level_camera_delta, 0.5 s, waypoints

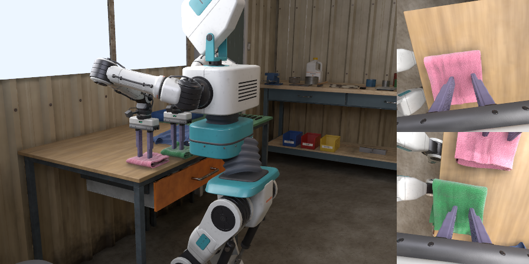R -97 468 1782, 0 100 0, -85 0 52, 30. L -234 470 1648, -1 100 0, -86 -1 52, 43. Base. Camera 1303, 0 22 98, 100 0 0

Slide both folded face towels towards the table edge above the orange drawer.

R500504501500500500500 L500506500500500499500 B500500500
